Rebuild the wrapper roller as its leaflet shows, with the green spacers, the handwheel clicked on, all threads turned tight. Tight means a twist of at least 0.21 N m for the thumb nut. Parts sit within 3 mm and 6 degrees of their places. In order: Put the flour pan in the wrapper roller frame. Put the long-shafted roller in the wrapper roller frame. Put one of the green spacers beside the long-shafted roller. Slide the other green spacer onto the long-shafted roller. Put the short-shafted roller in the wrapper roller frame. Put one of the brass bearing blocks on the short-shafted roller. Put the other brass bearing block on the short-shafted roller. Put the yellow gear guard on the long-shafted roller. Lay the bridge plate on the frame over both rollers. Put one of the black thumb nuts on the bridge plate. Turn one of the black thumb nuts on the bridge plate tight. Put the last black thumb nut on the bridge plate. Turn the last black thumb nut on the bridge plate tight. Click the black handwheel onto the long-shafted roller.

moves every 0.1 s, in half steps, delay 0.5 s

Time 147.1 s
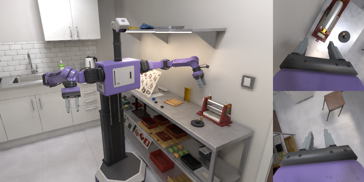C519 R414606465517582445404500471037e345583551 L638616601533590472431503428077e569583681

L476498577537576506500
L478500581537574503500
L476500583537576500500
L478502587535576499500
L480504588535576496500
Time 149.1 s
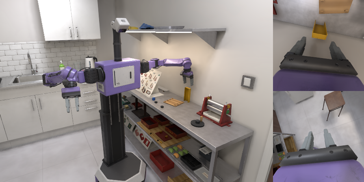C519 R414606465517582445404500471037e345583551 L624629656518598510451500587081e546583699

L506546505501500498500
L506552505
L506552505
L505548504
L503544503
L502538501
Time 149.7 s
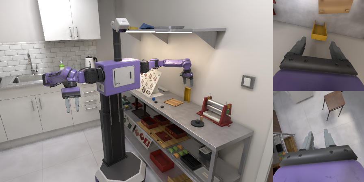C519 R413606465517582445404500471037e345583551 L624632657518598510451500587081e545584699

L502526501
hold
hold
hold
hold
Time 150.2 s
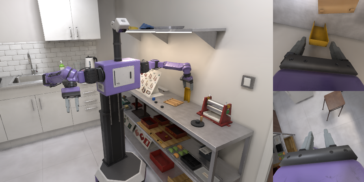C519 R414606465517582445404500471037e345583551 L625642658518598510451500587081e545586699

L500500500500500500460
L500500500500500500460
L500500500500500500460
L500500500500500500490
L500490500500500500490
L500476500500500500490
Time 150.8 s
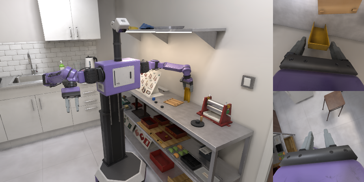C519 R413606465517582445404500471037e345583551 L625645658518598510451500587081e545587699

L500462500
L500456500
L500462500
hold
L500488500
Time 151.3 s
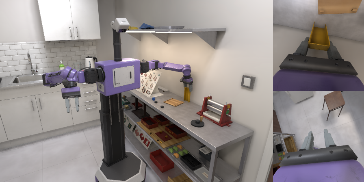C519 R414606465517582445404500471037e345583551 L625644658519598510451500587061e545587699

hold
hold
hold
L490492478500488500500
L480484456500476500500
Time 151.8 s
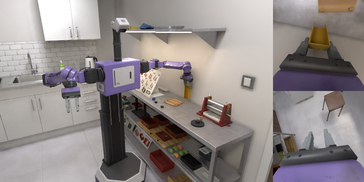C519 R413606465517582445404500471037e345583551 L625638658518598510451500587061e545586699

L464472422500460500500
L453464396502446501500
L450460375502432501500
L455462366500422500500
L473472369500416500500
L492482377500414500500
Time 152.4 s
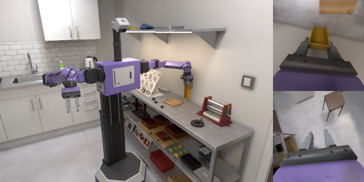C519 R414606466517582445404500471037e345583551 L624637656518598511447500585061e546585698

L511494386500414500500
L525500392500414500500
L545508402501414498500
L564516413501414498500
L582524426500418497500
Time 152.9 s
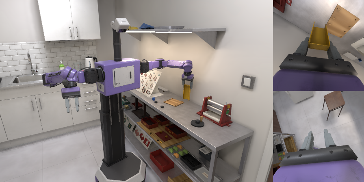C519 R413606465517582445404500471037e345583551 L616630633511598518415500553061e560583690

L592528439500424497500
L585528454498436499500
L567522468498452499500
L543514481497470497500
hold
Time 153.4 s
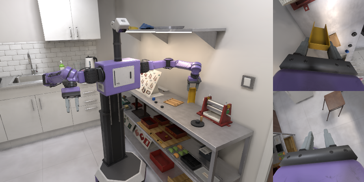C519 R413606465517582445404500471037e345583551 L621630612498597522400499496061e577579670

L510502498500494497500
hold
hold
hold
hold
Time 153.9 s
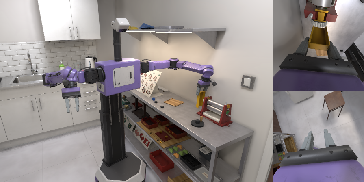C519 R414606465517582445404500471037e345583551 L636635602489597520410499456061e585577653

hold
L504500495499500502500
L509502487
L515506476497500503500
L519508469497500503500
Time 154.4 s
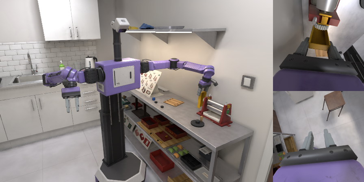C519 R414606465517582445404500471037e345583551 L637635602490598519411500454061e585577652

L520508467496500505500
L520508467496500505500
L516510472
L515510476
L512512484499502502500
L508510491
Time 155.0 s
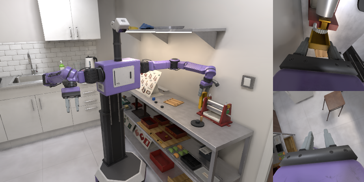C519 R414606465517582445404500471037e345583551 L639636599488598519411498454061e586577647

L503508497500500500500
L501506498
L503506500501500498500
hold
L504504501501500496500
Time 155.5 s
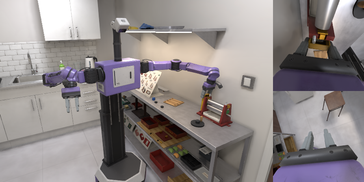C519 R414606465517582445404500471037e345583551 L642638593486598517411495454061e587578639

L503504500501502496500
L503506500502502494500
L501508498
L498512499502500494500
L497514497502500494500
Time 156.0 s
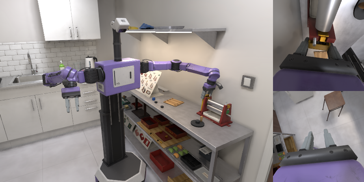C519 R413606466517582445404500471037e345583551 L643639593486598517412495454061e587578638

L496514499
L497510500
hold
hold
hold
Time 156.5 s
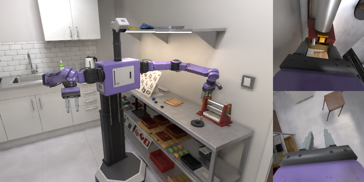C519 R413606466517582445404500471037e345583551 L642640593488598518411497454061e587579639

hold
hold
L500502503
hold
hold
L500504503502500501511
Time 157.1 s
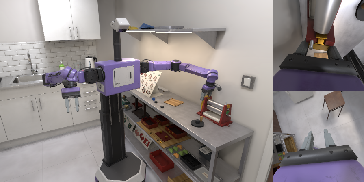C519 R413606465517582445404500471037e345583551 L642642593490598519411500454061e587579640

hold
L500502500
hold
L500486497
L501466496
L502438494
L505410491
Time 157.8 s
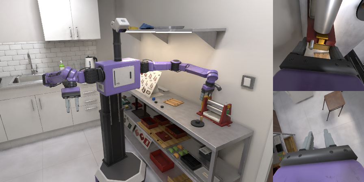C519 R413606465517582445404500471037e345583551 L642643593490598519411499454072e587579640

L490396484491504498500
L466398476478514495500
L436418464462524491500
L412446455448534487500
L394470448438540486500
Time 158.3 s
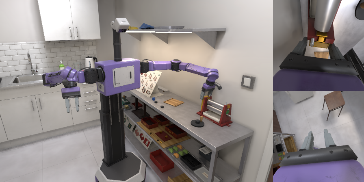C519 R414606465517582445404500471037e345583551 L642639593490598519411499454072e587578640

L384484442434542485500
L372490437432546487500
L362492434433548489500
L350492432438552492500
L343494434447554497500
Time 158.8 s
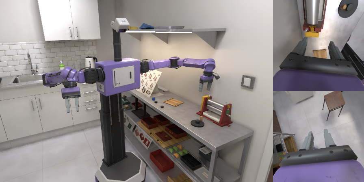C519 R413606465517582445404500471037e345583551 L635621587495600504407497464072e585573651

L339494435459556499500
L337496438472558502500
L340498444482558503500
L349500449489556504500
L368498457492548503500
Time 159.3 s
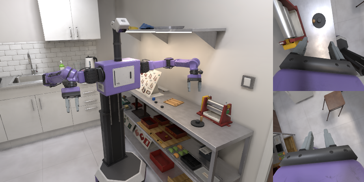C519 R413606465517582445404500471037e345583551 L610619576499592462400497497072e576579672

L394500467495538503500
L427500477497526503500
L458500488
L481500494499508502500
hold
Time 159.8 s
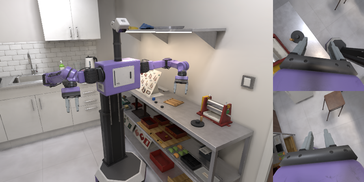C519 R413606465517582445404500471037e345583551 L579618564481584448406500535072e574580675

hold
hold
hold
hold
hold
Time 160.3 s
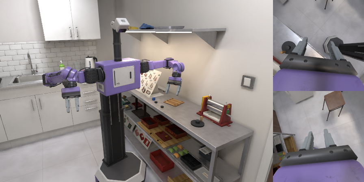C519 R413606465517582445404500471037e345583551 L565618560471582451414500551072e577578670

L500498497
hold
hold
L500500500
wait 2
B503500498
L500500500 B514500491
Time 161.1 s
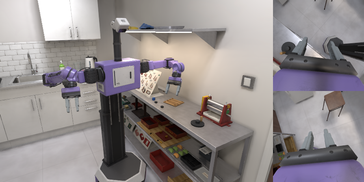C519 R413606465517582445404500471037e345583551 L565618559470582451414500552072e577578670

B528500482
B541499474
R507506488 B551498467
R503504492 L503504490 B558498464
B560498464
B558498465
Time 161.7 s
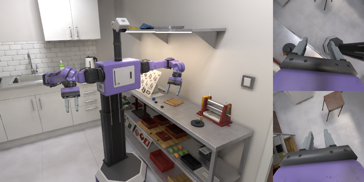C519 R413605464516581444404500472037e346583550 L565617556470582451415501553072e579578667

B552498467
B542499474
B529499483
R497496505 L498496508 B515500492
B504500499
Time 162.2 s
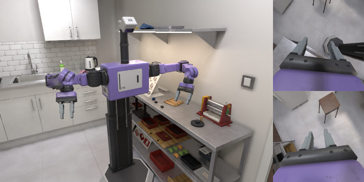C519 R412606445509582443401500485037e355583541 L575618516463582456423500564072e601578629

R497496510 B499500505
B499500509
B500500513
B500500517
B500500521
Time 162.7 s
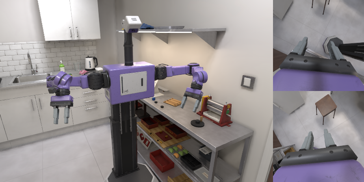C519 R410606434505582443400500492037e361583534 L578619494460582459428499569072e613578600

R502498501 L501500503 B500500525
B500500529
B500500534
L502500501 B500500537
B500500541
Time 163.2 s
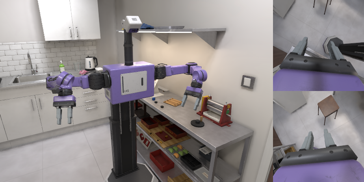C519 R416606432508582443401500487037e362583529 L580618499462582457424500565072e612578606

B500500544
B500500548
R502500501 B500500552
B500500555
B500500558
